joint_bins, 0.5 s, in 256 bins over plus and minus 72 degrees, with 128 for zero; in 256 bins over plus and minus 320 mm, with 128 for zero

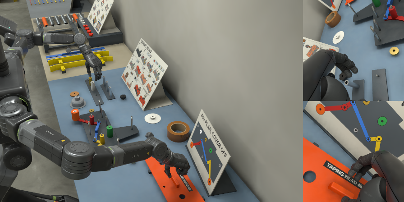R joints 89 61 -106 75 80 -37 22, 578 -439 73, 0 0 -100, 100 0 0, 38, tips 15 20 124, 24 73 125, 6 73 125, -10 40 66, -21 39 60. L joints 91 77 -93 96 119 -62 -54, 429 358 153, 0 0 -100, -43 90 0, 50, tips 15 -14 124, 23 -79 125, 6 -79 126, -10 -41 66, -21 -39 60. Torso joints 337. Base. Camera 128 -1243 1063, 32 76 -56, 92 -38 1

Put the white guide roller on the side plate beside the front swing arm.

128 128 128 128 128 128 128 103 128 128 128 128 128 128 128 128 128 128 128 128 128 128 128 117 132 129 109 135 131 113 132 128 128 128 128 128 128 128 128 128 128 128 128 128 128 128 128 128 128 128
